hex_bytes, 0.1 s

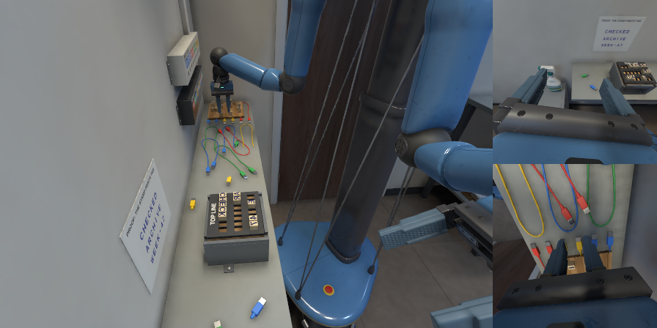R -117 465 1056, 0 100 -1, -100 0 -8, 30. L 173 260 146, -91 42 -6, 1 16 99, 94. Base. Camera 552, -2 59 80, 100 3 0

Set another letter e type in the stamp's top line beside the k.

6EB82C824800800800AD4800800800800800800000800800800
